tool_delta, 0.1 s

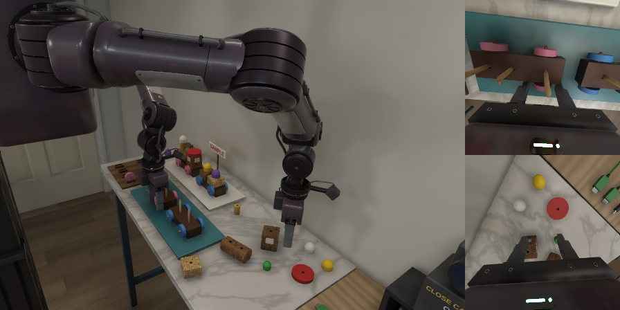R 165 517 626, 0 100 0, -21 0 -98, 57. L -220 571 825, 0 100 0, 58 0 -81, 51. Base. Camera 604, 2 43 90, 100 -4 0

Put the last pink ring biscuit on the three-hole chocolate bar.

R500500500 L500499497500500500500 B500500500
